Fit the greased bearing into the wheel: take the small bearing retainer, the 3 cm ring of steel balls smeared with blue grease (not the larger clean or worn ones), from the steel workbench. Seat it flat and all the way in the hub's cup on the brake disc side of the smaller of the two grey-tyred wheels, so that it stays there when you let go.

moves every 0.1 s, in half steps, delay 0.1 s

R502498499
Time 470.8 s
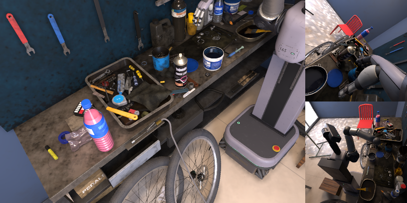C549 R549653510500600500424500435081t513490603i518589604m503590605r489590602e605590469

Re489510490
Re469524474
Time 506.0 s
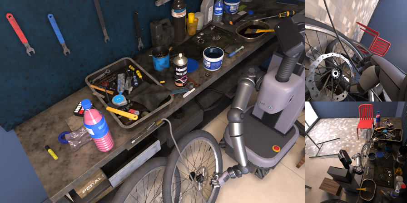C549 R553837386424549541452499412020t514517591i514562591m505537562r491534555e589761441

hold
hold
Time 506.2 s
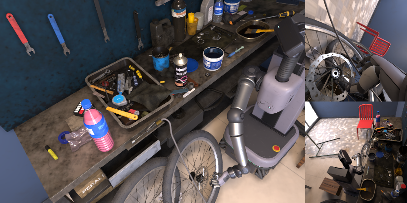C549 R553837386424549541452499412020t514517591i514562591m505537562r491534555e589761441

done
